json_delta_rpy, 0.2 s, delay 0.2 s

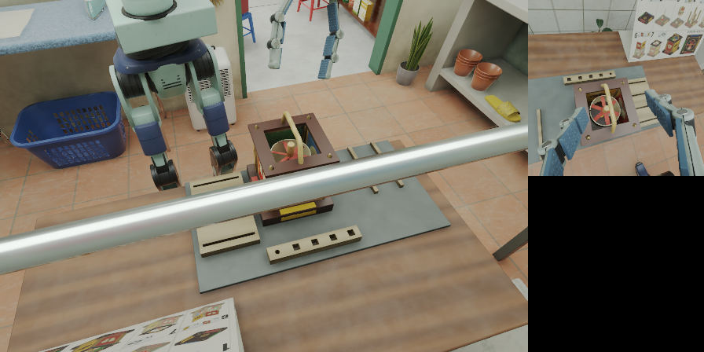R 553 179 1135, 46 -40 -80, -17 -92 36, 90. Camera 978 -85 1434, -58 26 -77, 42 91 -1

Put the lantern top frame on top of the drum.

{"done": true}
